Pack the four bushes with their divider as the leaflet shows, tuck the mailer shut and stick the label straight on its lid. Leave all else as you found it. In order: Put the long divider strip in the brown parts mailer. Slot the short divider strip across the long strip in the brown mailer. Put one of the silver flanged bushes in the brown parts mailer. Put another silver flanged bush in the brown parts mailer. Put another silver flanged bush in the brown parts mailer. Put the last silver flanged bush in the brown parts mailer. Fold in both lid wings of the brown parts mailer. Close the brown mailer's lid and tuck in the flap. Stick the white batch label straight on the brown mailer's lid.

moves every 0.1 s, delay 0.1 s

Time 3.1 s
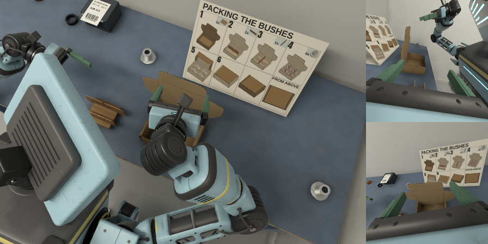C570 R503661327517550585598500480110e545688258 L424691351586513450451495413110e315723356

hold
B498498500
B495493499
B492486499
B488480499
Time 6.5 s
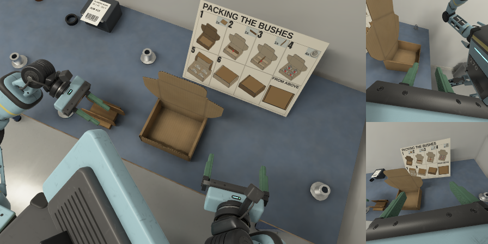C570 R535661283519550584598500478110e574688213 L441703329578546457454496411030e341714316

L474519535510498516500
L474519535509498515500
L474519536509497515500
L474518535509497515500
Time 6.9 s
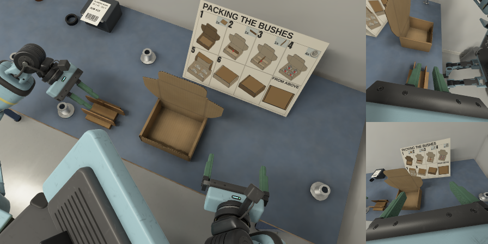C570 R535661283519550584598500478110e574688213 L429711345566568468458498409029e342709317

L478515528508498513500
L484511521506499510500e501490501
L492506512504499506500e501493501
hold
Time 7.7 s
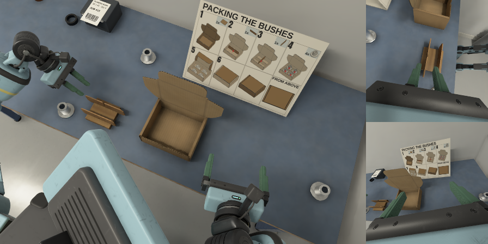C570 R535661283519550584598500478110e574688213 L420717356553582477460500408029e343705318

L507512497
L513523494
L515530493
L515529493
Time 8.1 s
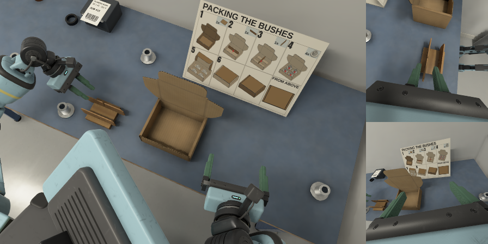C570 R535661283519550584598500478110e574688213 L424725354553582477460500408029e343709318

L514525493
L512519494500499500500
L511517495
L509516496
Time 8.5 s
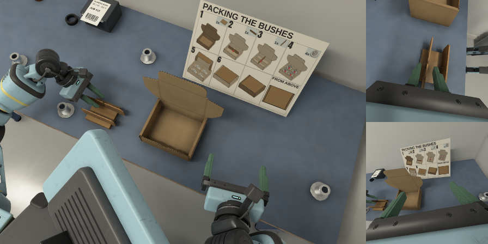C570 R535661283519550584598500478110e574688213 L430735351553582478461500408029e344713317

L506510498
hold
hold
L500500500500500500470
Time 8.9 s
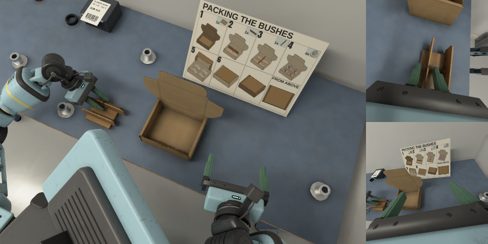C570 R535661283519550584598500478110e574688213 L431737351553582478461500408029e344715317

hold
hold
hold
hold
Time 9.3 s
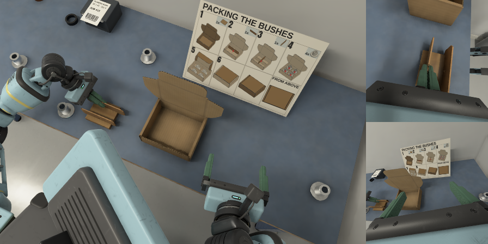C570 R535661283519550584598500478110e574688213 L431738351553582478461500408002e344715317

hold
L500485499
L502469499
L509460496
L518461492
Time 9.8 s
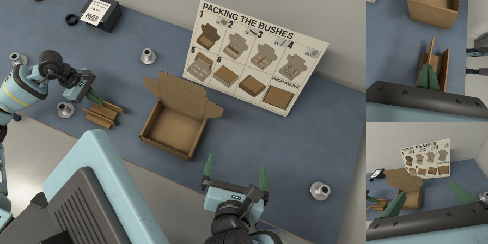C570 R535661283519550584598500478110e574688213 L432729351553582478461500408002e347710319

L531470488
L541483485e529488510
L546493483
L547498482
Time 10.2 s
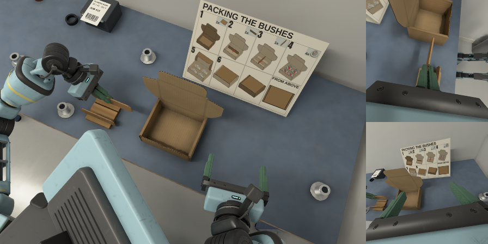C570 R535661283519550584598500478110e574688213 L447718345552582478461500408002e359705323

L547501481
L547501482
L547500482
L547500482
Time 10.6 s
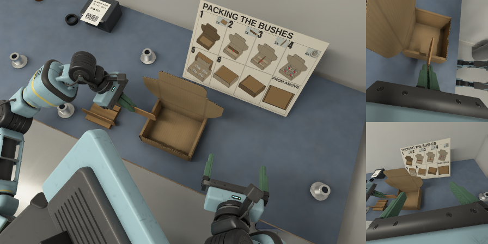C570 R535661283519550584598500478110e574688213 L468718337552582478461500408002e375704326

L547500482
L546500483500500499500
L540500485
L532500487
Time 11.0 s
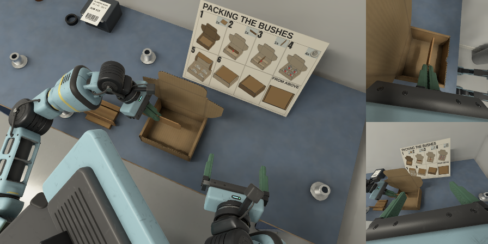C570 R535661283519550584598500478110e574688213 L488718330553582477461500408002e392703325

L518500493500500500500
L505500498
hold
hold
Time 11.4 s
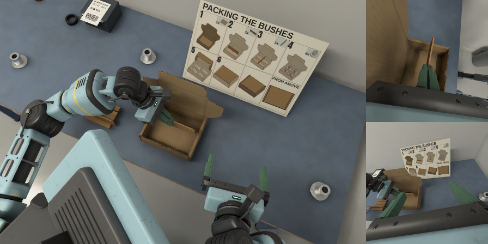C570 R535661283519550584598500478110e574688213 L495718327553582478461500408002e396702324

L500500500
hold
hold
L501513503500500500509
L503526505
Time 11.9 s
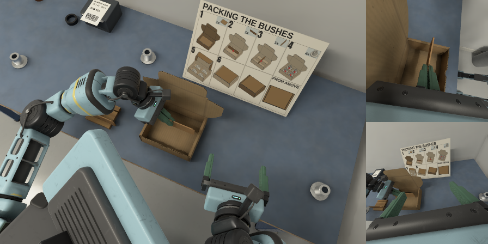C570 R535661283519550584598500478110e574688213 L495718327553582478461500408002e396703324

L502532504
L501532502500499500500
L500526501
L499519500
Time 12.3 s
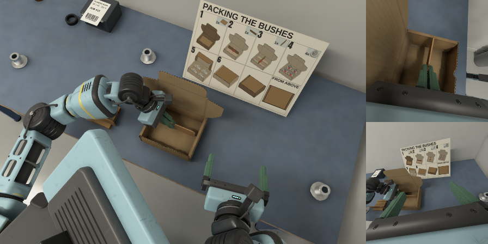C570 R535661283519550584598500478110e574688213 L495732328553582478461500408003e394710323

L500514500
L500512500500500500527
L500507500
hold
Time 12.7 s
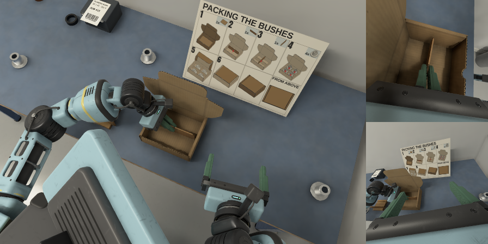C570 R535661283519550584598500478110e574688213 L495738329553582478462500408020e393713323

hold
hold
hold
L500485500
L499470500
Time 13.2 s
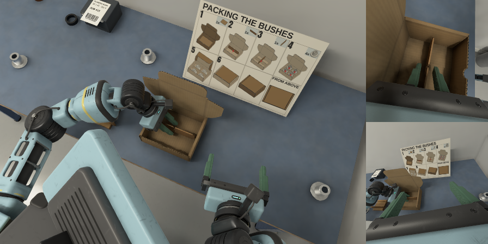C570 R535661283519550584598500478110e574688213 L495738329553582478462500408030e394712323

L493463501
L483465503
L468473506
L455484509
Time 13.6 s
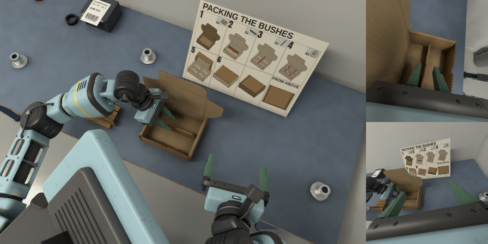C570 R535661283519550584598500478110e574688213 L490722329553582478462500408030e389705325

L449491510500501500500
L448493511
L448494510e455499498
L448495510
